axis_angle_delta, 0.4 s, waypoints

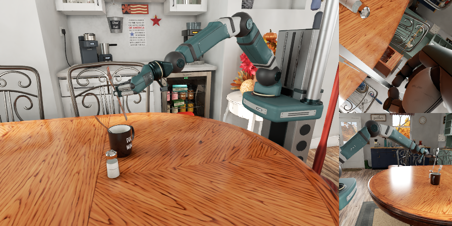R 800 282 239, 94 -26 -24, 23 96 -13, 0, tips 18 36 106, 19 54 107, 7 44 65. Camera 747 982 395, -17 -93 -33, -98 19 -2

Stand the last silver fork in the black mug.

position: 0.9 0.4 -6.1; rotation: 0.78 -0.62 -0.12 3.4; thumb: 0.0 0.2 -0.1; index: 0.0 -0.2 -0.1; middle: 0.0 0.0 0.1
